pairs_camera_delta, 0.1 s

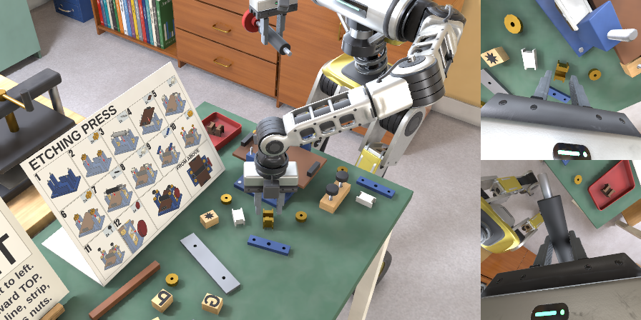R 81 -315 1356, 0 73 68, -91 29 -31, 31. L 63 106 1168, 0 73 68, 100 0 1, 35. Base. Camera 1761, 0 -73 -68

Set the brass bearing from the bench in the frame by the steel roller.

R: position x=+0 y=-2 z=-2 grip=-31 | L: position x=+0 y=+11 z=+12 rotation rx=+0.0 ry=+1.1 rz=+1.0 | base forward=+0 left=+0 turn_left=+0.0
